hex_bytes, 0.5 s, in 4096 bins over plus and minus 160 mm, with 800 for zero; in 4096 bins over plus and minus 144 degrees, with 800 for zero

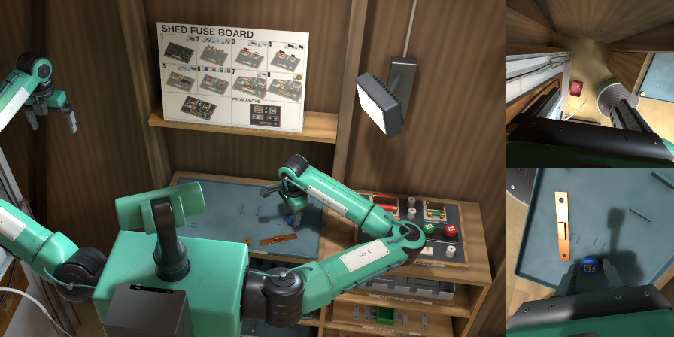R 101 1347 1176, 0 100 0, -46 0 89, 47. L -607 1046 1277, 0 100 0, 99 0 -15, 110. Base. Camera 1387, -1 69 72, 100 2 0

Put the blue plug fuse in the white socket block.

8057FA844803803803927800800800800800800000800800800
